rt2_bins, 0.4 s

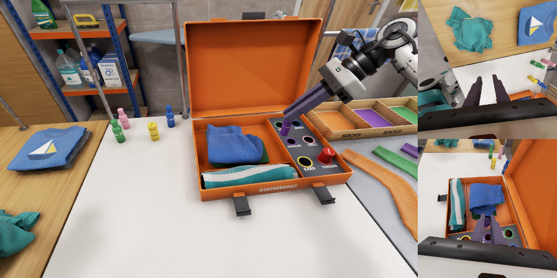R 584 -277 953, 14 60 -79, 97 -23 -1, 15. L 353 355 1022, 14 -26 -96, 99 2 14, 31. Base. Head -5 42. Camera 153 -7 1267, 74 -7 -67, -9 -100 0

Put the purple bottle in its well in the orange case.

0 139 116 113 129 127 124 231 128 128 128 128 128 128 193 128 128 128 128 128
